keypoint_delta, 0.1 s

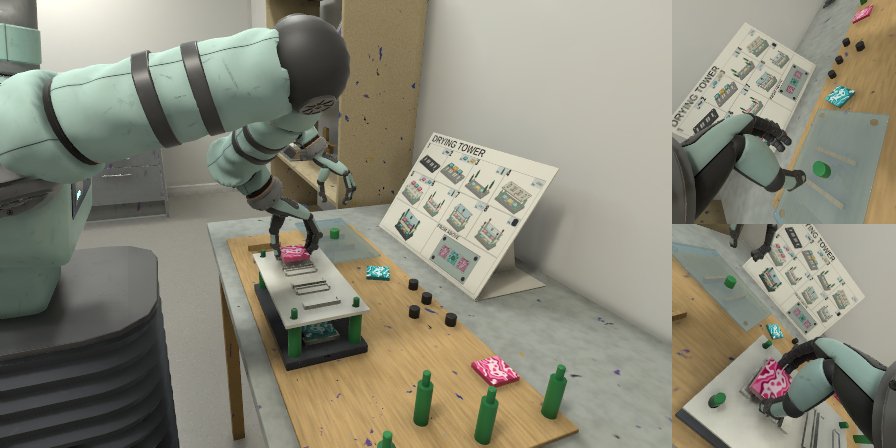R -68 334 709, 0 100 0, 93 0 37, 45, tips 13 9 104, 20 66 105, 5 66 105. L 6 318 970, 0 100 0, -99 0 10, 37, tips 13 -15 104, 20 -64 105, 5 -64 105. Base. Camera 450, 1 37 93, 100 -3 0

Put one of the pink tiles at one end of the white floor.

R500501500515500506487500495t501520497i499489498m499490498 L500500500504500499496500500t500500500i500500500m500500500 B500500500
